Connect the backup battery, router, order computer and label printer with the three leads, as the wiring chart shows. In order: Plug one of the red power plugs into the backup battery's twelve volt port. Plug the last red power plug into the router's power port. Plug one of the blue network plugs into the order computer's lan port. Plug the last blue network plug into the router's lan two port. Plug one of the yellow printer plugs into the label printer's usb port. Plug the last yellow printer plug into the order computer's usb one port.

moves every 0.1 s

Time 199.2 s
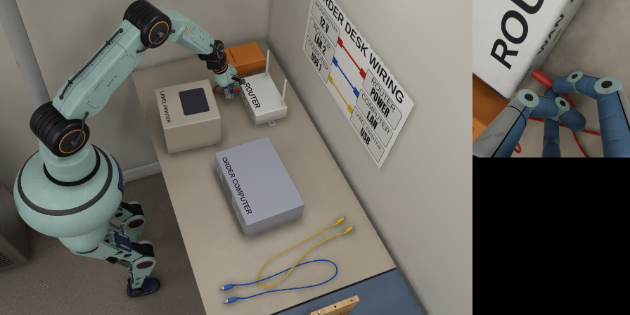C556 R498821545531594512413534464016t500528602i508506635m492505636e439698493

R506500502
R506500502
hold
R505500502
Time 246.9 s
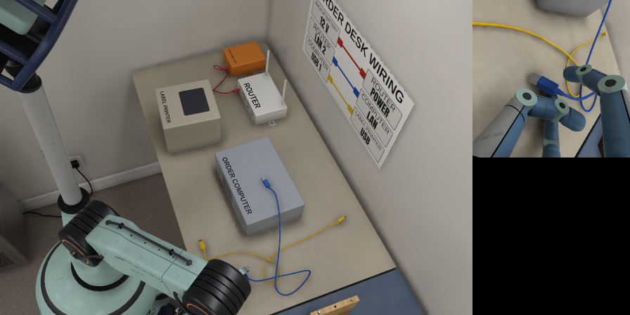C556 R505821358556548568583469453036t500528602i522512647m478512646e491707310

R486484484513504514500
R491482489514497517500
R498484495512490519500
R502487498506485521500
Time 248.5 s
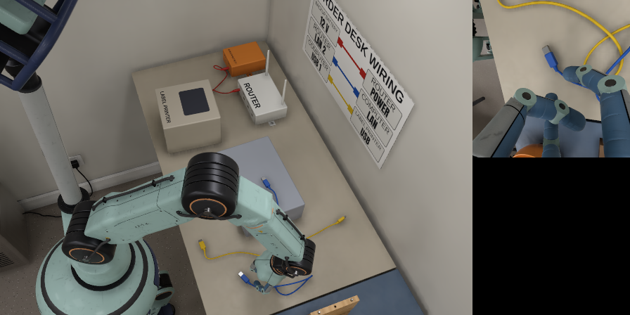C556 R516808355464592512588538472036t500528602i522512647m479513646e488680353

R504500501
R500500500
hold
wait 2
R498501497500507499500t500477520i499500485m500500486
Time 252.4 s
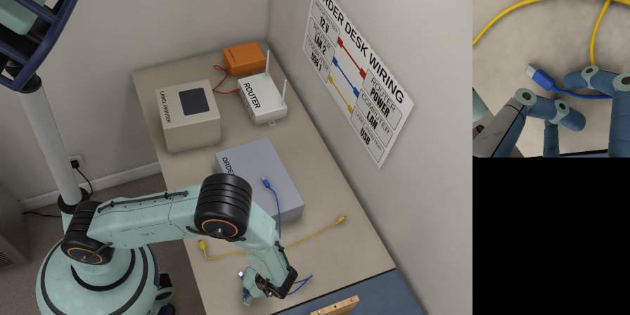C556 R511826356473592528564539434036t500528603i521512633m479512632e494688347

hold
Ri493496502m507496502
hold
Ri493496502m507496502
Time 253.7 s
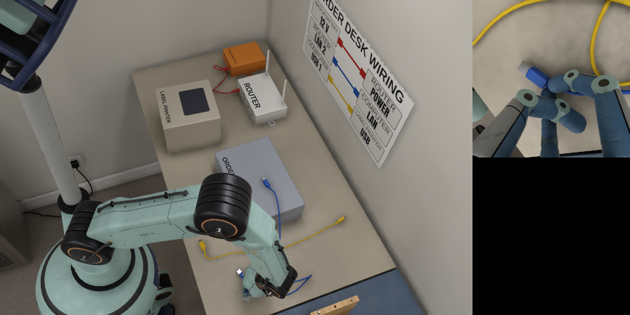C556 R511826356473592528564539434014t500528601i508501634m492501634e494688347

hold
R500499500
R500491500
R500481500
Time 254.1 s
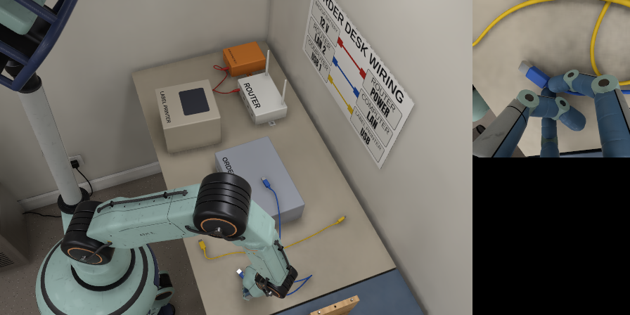C556 R511825356473592528564539434014t500528603i508501634m492501634e493687347

R500475500
R500475500
R499484500
R500494500
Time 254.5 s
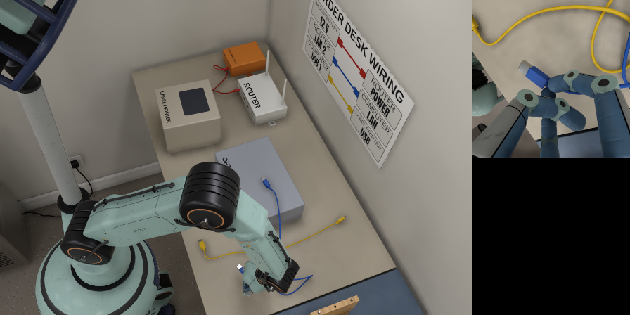C556 R510815356473592528564538434014t500528602i508501634m492501634e488680348

hold
hold
R500495500499493499500
R500490500497486497500
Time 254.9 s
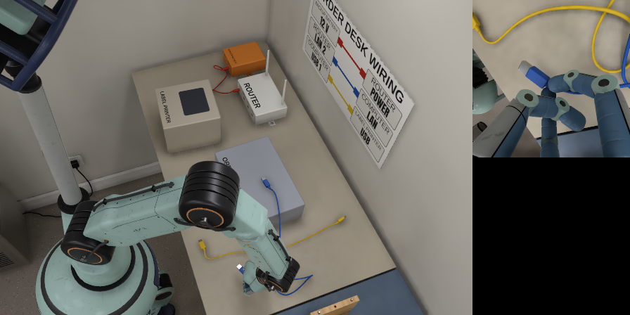C556 R511814356472593526567538436014t500528603i508501634m492501634e487679349

R500484500496479495500
R500479501495474493500
R501477501494471492500
R502477502493470493500
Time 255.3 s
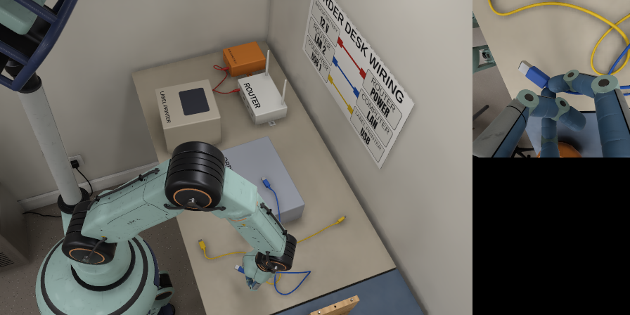C556 R511806355476597509589526463014t500528602i508501634m492501634e480671355

R504477503493470493500
R505477503493471493500
R505476504493471494500
R506476505493471494500
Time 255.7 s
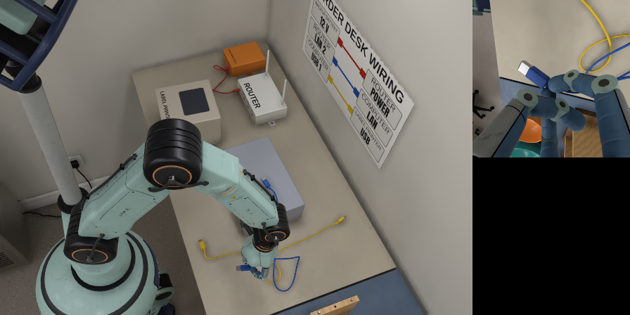C556 R513795356486599490599514504014t500528602i508501634m492501634e470663361

R507476505493471493500
R509475506493471493500
R509475507492471494500
R509475508492471494500
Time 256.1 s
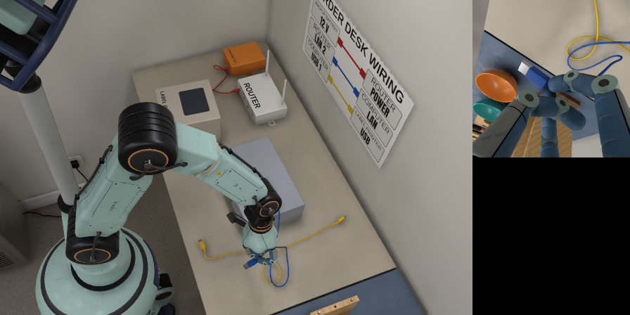C556 R517784359504597477589507545014t500528603i508501634m492501634e459657365

R508475511492470494500
R506477515492471494500
R503480519492471495500
R500483522492470496500
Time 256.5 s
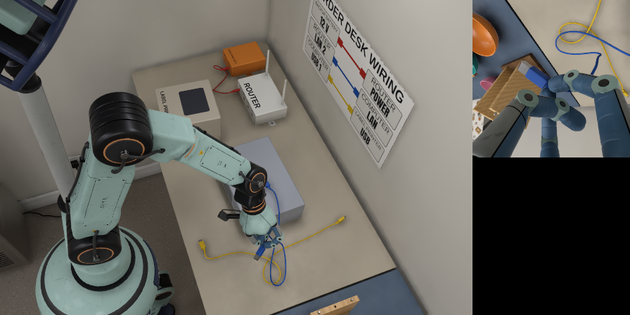C556 R520774365524593472561508579014t500528602i508501634m492501634e448652366

R496487525492470497500
R493490527492471498500
R491494527492471499500
R489496529492470499500
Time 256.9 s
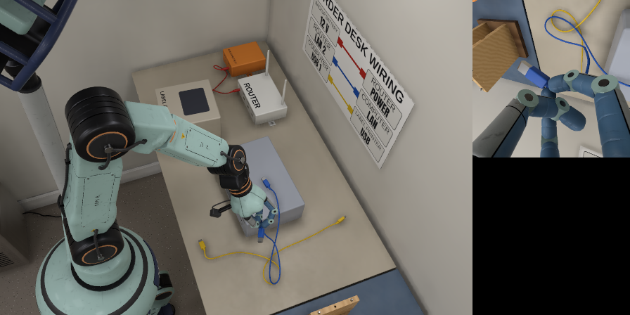C556 R518769377540588475521518596014t500528603i508501634m492501634e440650367

R488499529492471499500
R487500529492471499500
R485502531492470500500
R484503532492470500500
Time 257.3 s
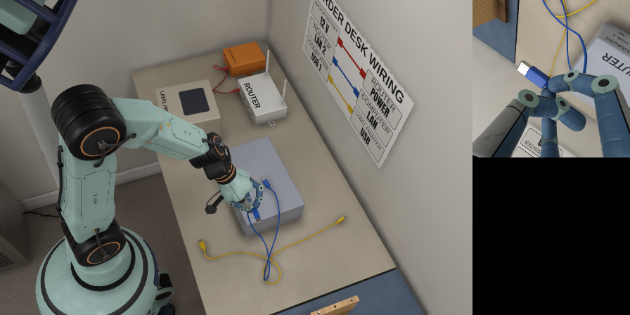C556 R512769390551585484478531592014t500528602i508501634m492501634e436649367

R483504532492470500500
R482506533492470500500
R481507535492470500500
R480508536492470500500
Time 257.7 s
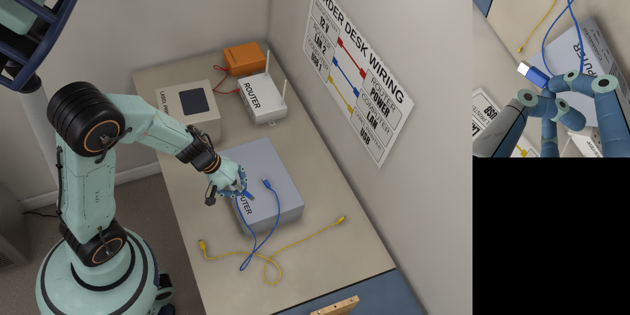C556 R505771405555583497441542569014t500528602i508501634m492501634e435649369

R477510537492470500500
R475512538492471500500
R473516540492470500500
R470520541492470501500
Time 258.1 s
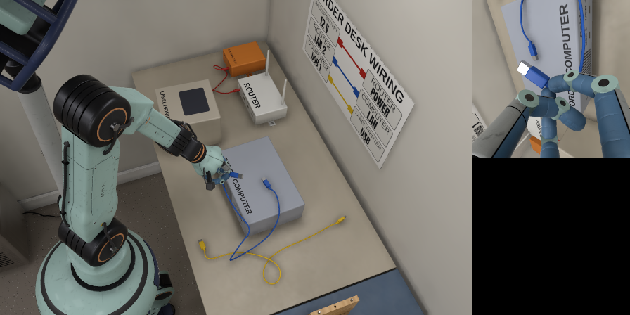C556 R494777423554583511418549530014t500528603i508501634m492501634e436651376

R466526540492470502500
R464532538491472503500
R465540532490475504500
R467547527489478504500
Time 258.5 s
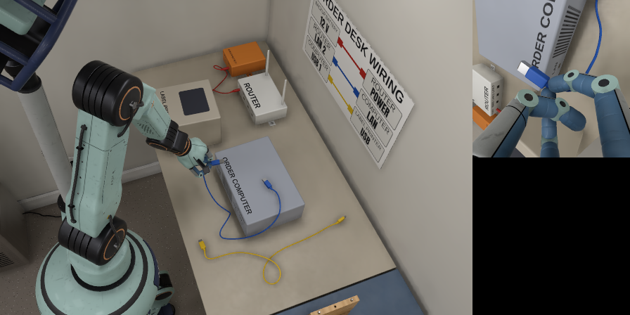C556 R478791439545587519413547487014t500528602i508501634m492501634e440657392

R473552521489484505500
R481553514490490505500
R490540507494495503500
R497523502497498502500
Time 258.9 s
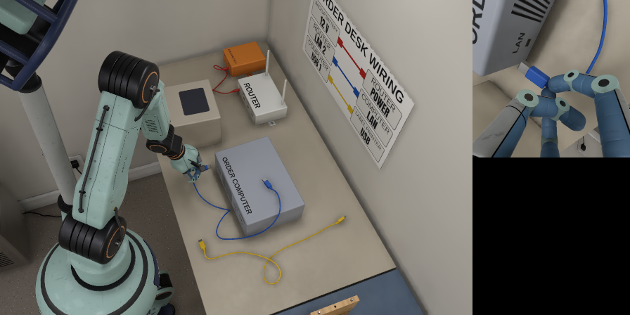C556 R469812446537592513415539465013t500528603i508501634m492501634e444671413

R500510500
hold
hold
hold
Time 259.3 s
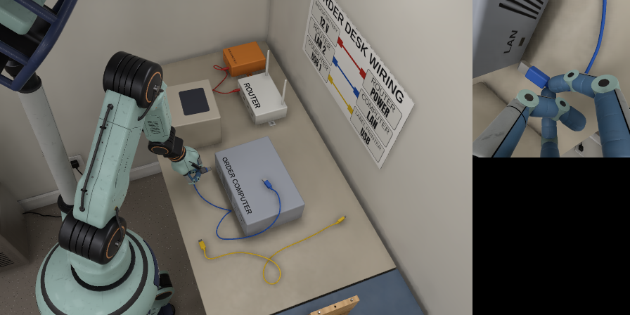C556 R469815446536593512414538465014t500528602i508501634m492501634e445673415

R505506499499500501500
R510511498498499502500
R511513498498499503500
R510511498
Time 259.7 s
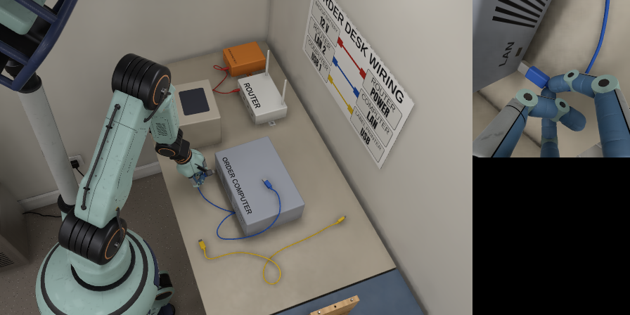C556 R473819445533594510414534463014t500528603i508501634m492501634e448676416

R508509498499500502500
R506506499
R503503500
hold
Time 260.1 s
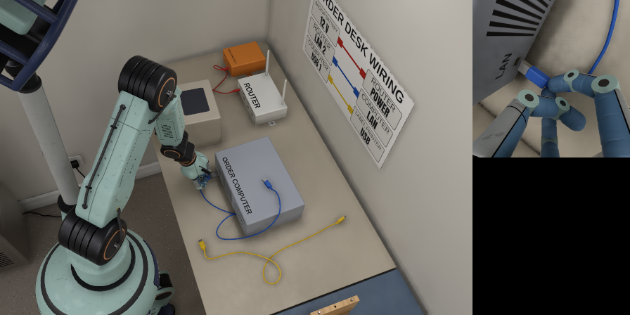C556 R475822444531594509413533463014t500528603i508501634m492501634e451678417

hold
hold
R501501501
R503501501
R504501501
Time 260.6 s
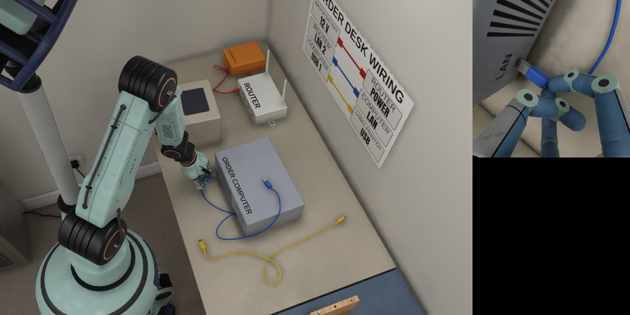C556 R475822445532594509413533463014t500528602i508501634m492501634e452678417

R504500501
R504500502
R503500502
R502500501
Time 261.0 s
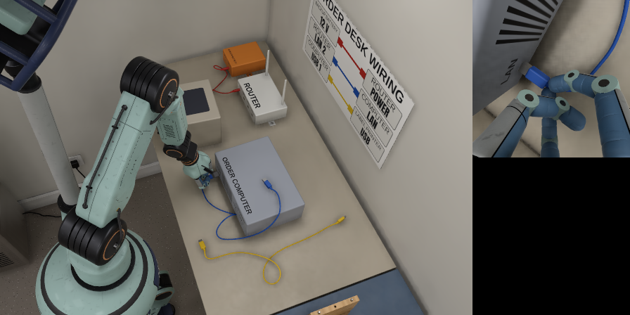C556 R477822445531594509413533463013t500528603i508501634m492501634e452679417

hold
hold
R503498500499499501500
R504497500499498503500
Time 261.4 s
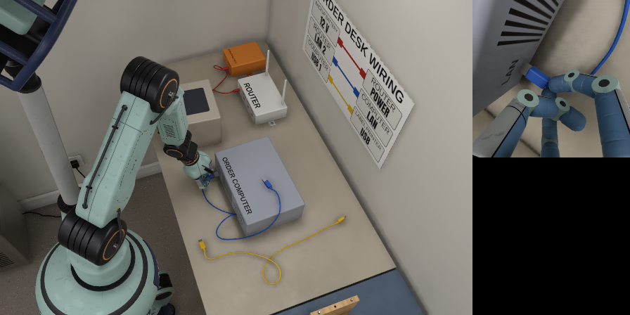C556 R477822445531595509413532462014t500528602i508502634m492502635e453678417

R505497501499498503500
R505499502499498502500
R504500502
R504500502500500501500
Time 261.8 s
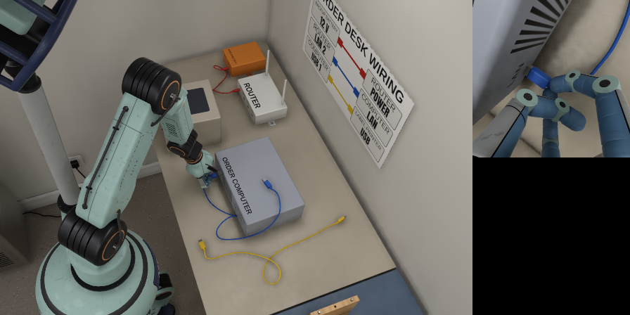C556 R478821445527596508413528459014t500528603i508503635m492503635e454678415

R505500502
R506500502
R506500503
R506500503t500499498
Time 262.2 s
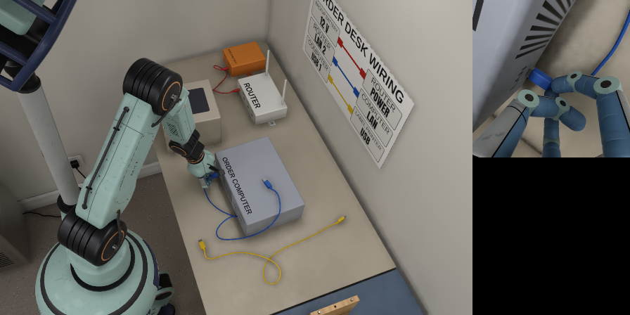C556 R479821446527596509413528459015t500528603i508505635m492505635e455678415

R506500503
R507500503t500500499
R507500503
R506500503i490493493
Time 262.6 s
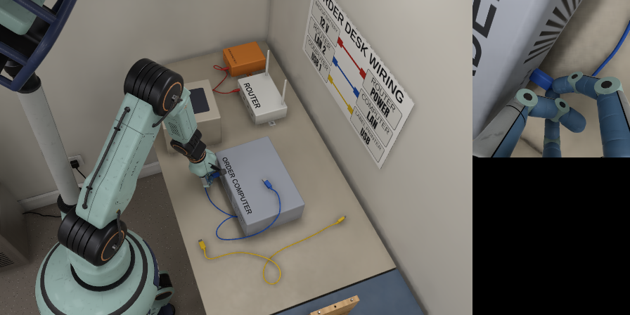C556 R480821446526596508413528459016t500528601i508506635m492506636e455678415

R506500503t500500501m510493492
R507500503
hold
R507501503
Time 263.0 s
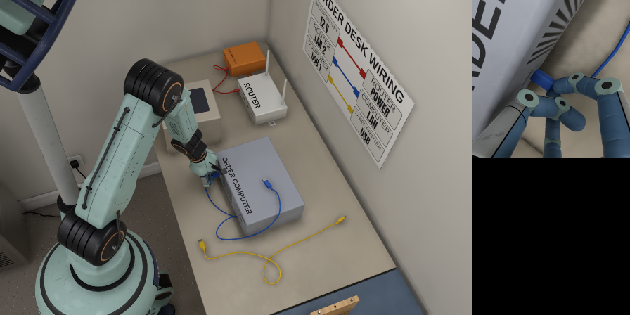C556 R481821446526596508413528459017t500528602i507507636m492507636e455678415

hold
R505501502
R501500501
R497500499
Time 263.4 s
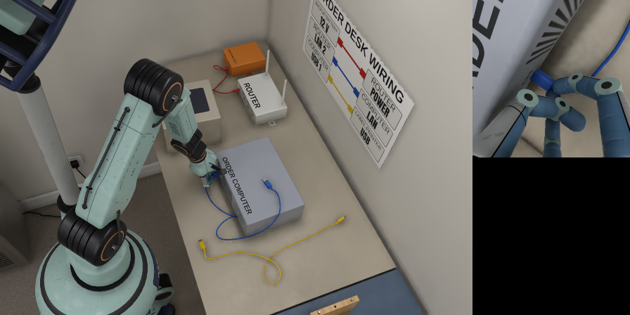C556 R480821446527596508413528459016t500528602i507506636m492506636e455678415

R496500498
R496500498
R497500498
hold
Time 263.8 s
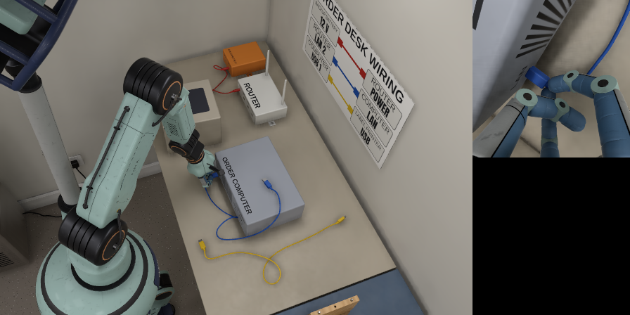C556 R479821446527596509413528459013t500528602i507501635m492501635e454678415

hold
Rt500500498
Ri509505505m492504504
Ri511508505m490507504
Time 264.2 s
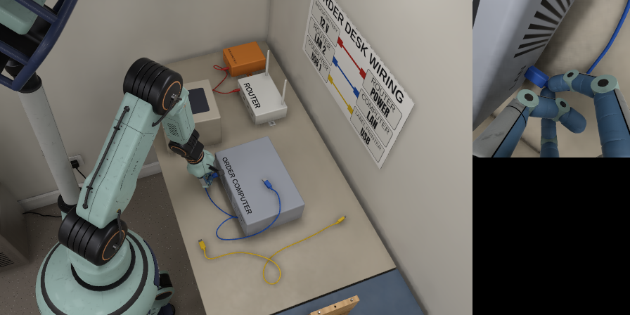C556 R479821445527596509413528459017t500528600i510502636m489502636e454678415

Ri513510508m489510506
Ri514510507m487511507
Rt500500501i505505505m496505505
Ri500502503m501501503
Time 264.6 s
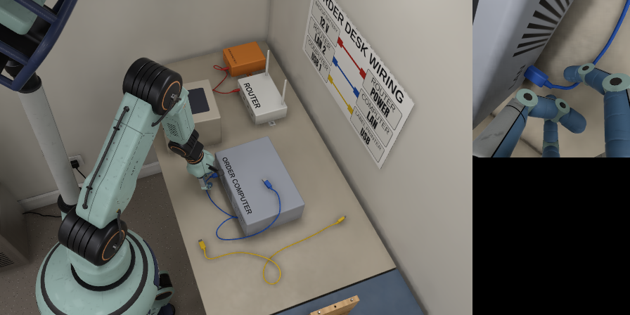C556 R479821445527596509413528459037t500528601i523512644m478512643e454678415

Rt500500502i497500502m503499503
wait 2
Ri499499501
Rm500500501
hold
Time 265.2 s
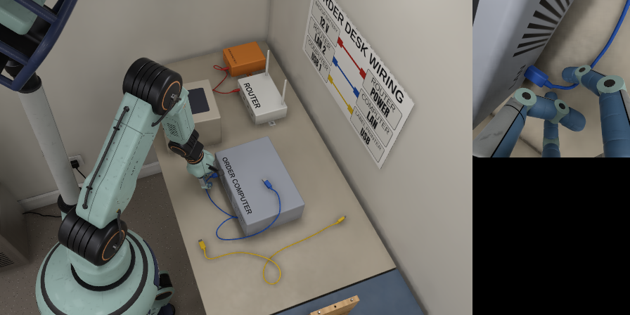C556 R479821445527596509413528459034t500528602i520511647m480511646e454678415

hold
R500492500501500499500
R500482500503502498500
R501463499506508497500
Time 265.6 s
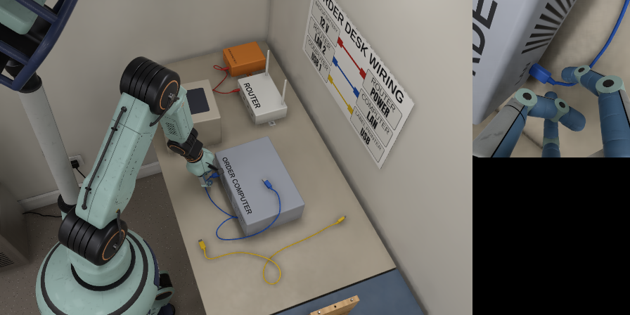C556 R479817445528595510413530461033t500528602i520511647m480511647e453675413

R503448497510516497500
R506450495512525497500
R510462493512532498500
R513472493511536500500
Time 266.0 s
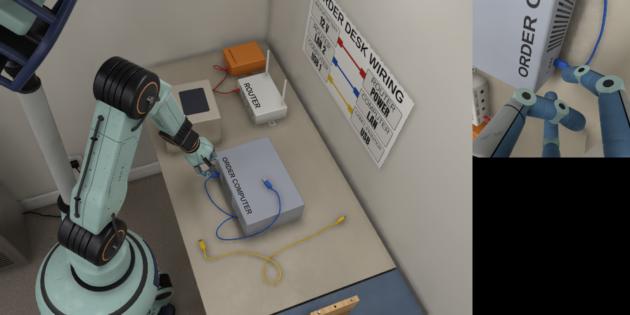C556 R481797444537592515407537499033t500528602i520511647m480511647e445661398

R514479492510536501500
R515485491510536501500
R515488491510537502500
R515490492509536502500
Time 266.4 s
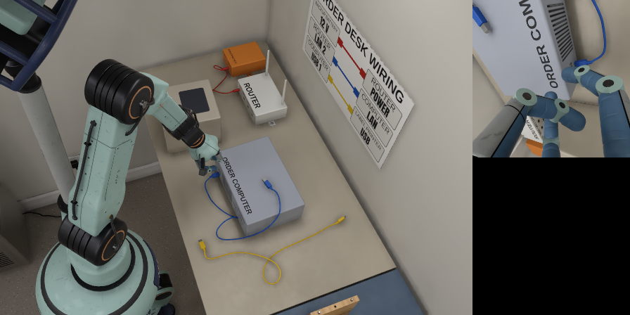C556 R488789440541591508421531553033t500528602i520511647m480511647e444658393

R516492491509536502500
R517494491509536502500
R517495491509537502500
R517496491509537503500
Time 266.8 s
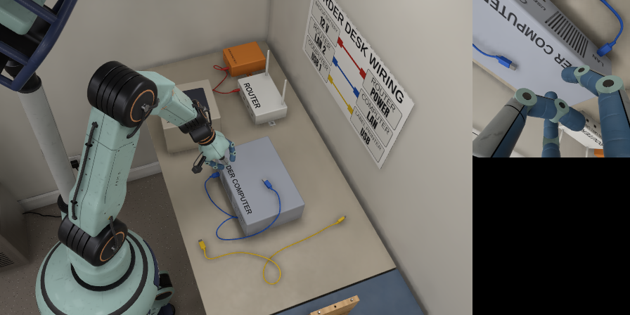C556 R495786436539592498462518591033t500528602i520511647m480511647e446658392

R517496492508536503500
R517497492508536502500
R516498492508536502500
R516498492508536503500
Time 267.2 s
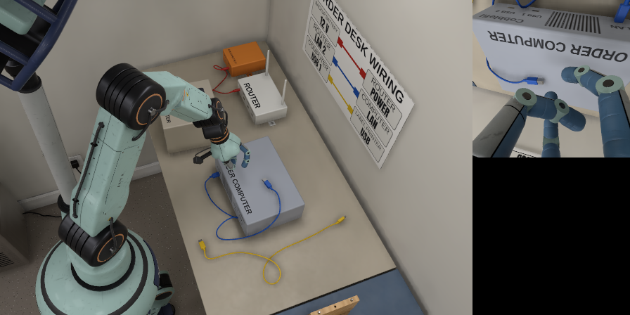C556 R502785432532594491515505599033t500528602i520511647m480511647e450660391

R517498492508536503500
R517498492508535503500
R517499492508536503500
R517499493508536504500
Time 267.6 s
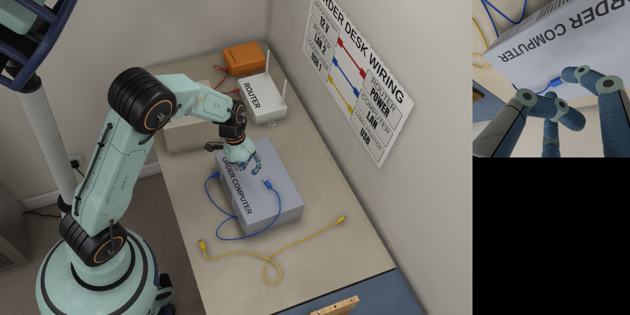C556 R509784428521597488565496576033t500528602i520511647m480511647e455662390

R517499493508536504500
R517499493508536505500
R517499493508536505500
R517500493507536506500
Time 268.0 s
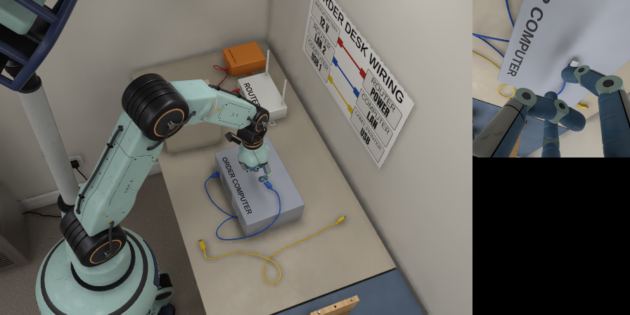C556 R516784425507599493595495530033t500528602i520511647m480511647e461664388

R516500494507536506500
R516500494508536507500
R515500494508536508500
R515499495507536509500
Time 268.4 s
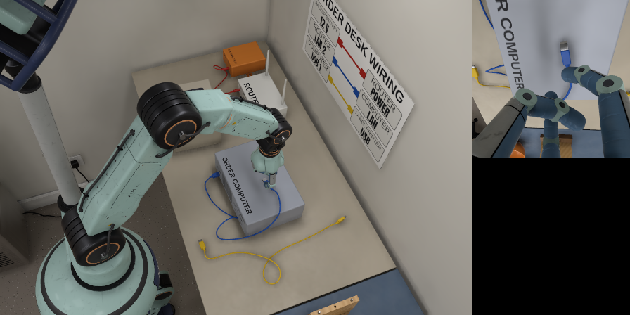C556 R523784423495600503597506476033t500528602i520511647m480511647e468667385

R514500495507535510500
R513501495508535511500
R511501496507534511500
R508501497506527510500
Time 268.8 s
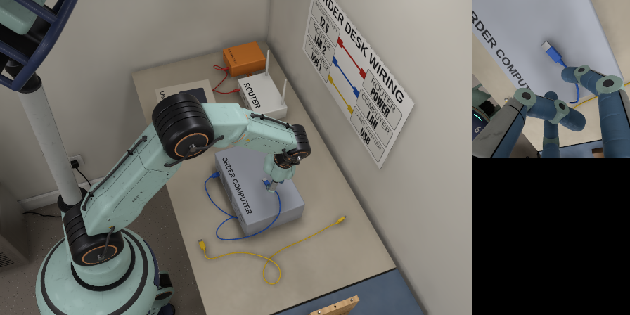C556 R528784421485597520569525432033t500528602i520511647m480511647e474671381

R505501498504519508500
R502501499502510505500
R500501500501503501500
hold
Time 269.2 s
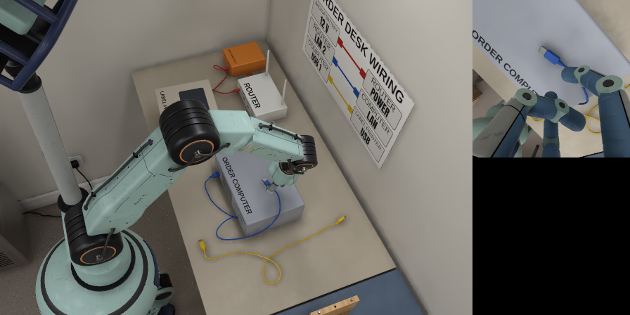C556 R530784421481595526554532422033t500528602i520511647m480511647e477672379

hold
R501502499t500490511i500501491m500501491
R501505497501500499500t500463526i503502488m497502488
R501509496t500453527m497502490
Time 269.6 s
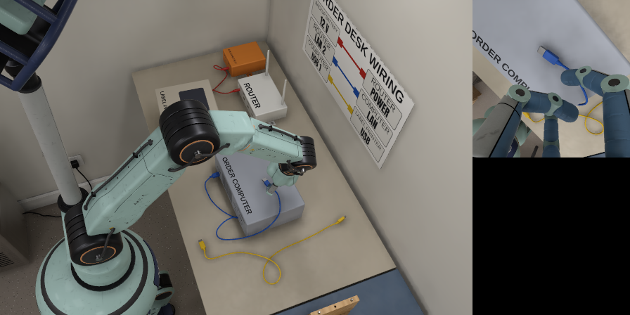C556 R530786420482595527554532422023t500515616i519511639m481511639e477672379

R501511497t500463517i502501494m498501494
R500511498t500480507m500500497
R500510499t500492502
R500510500499500501500i500500499
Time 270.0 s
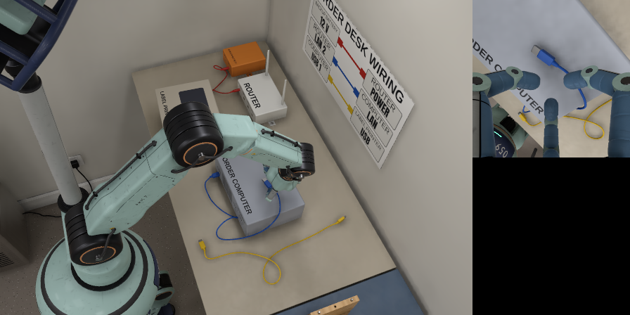C556 R530790420482595527554533423032t500477633i521512633m479512633e479674379

R500509500
R500506500
R500504500
hold
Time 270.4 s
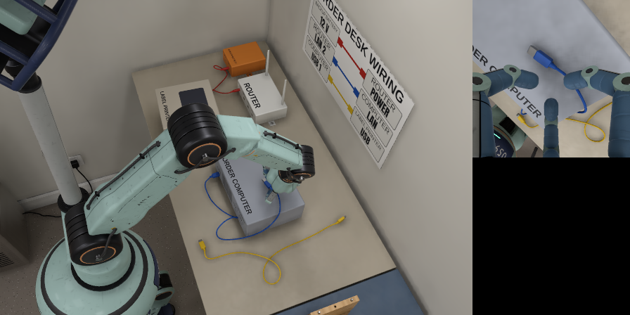C556 R530793420482595527554532422032t500475633i521512633m479512633e480676380

hold
hold
Rt500511504
hold
Rt500518495
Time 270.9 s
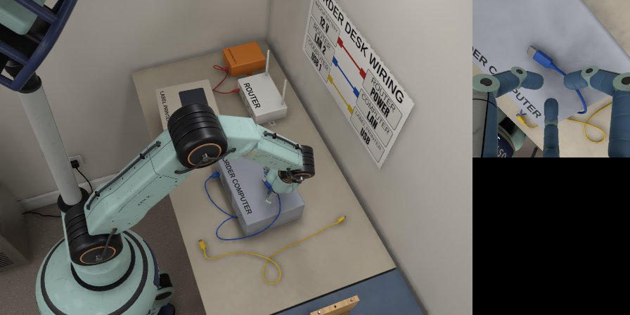C556 R530793420482595527554532422029t500481636i521512633m479512633e480676380

Rt500521489
Rt500520488
Rt500518486
Rt500517485
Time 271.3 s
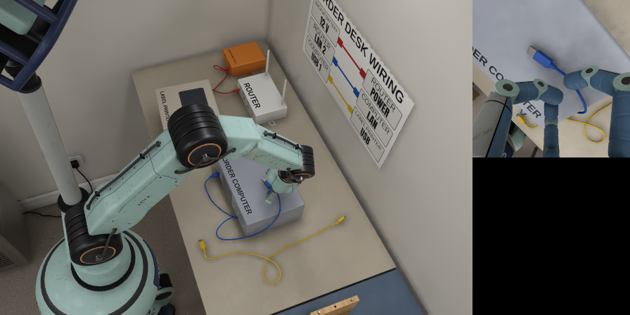C556 R530793420482595527554532422022t500508623i521512633m479512633e480676380

Rt500515483
Rt500513484
Rt500509489
hold
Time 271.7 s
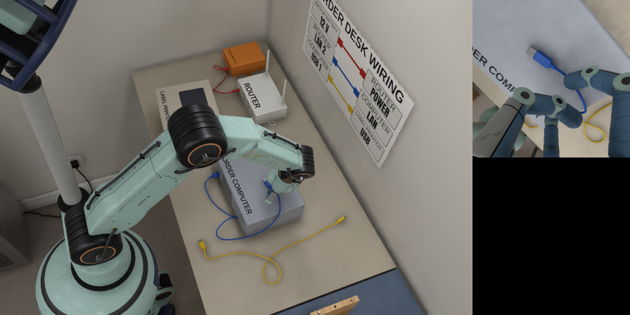C556 R530793420482595527554532422034t500526603i521512633m479512633e480676380

hold
R497509510499500500500t500501501
R495517518499501499500
R497520515499501499500
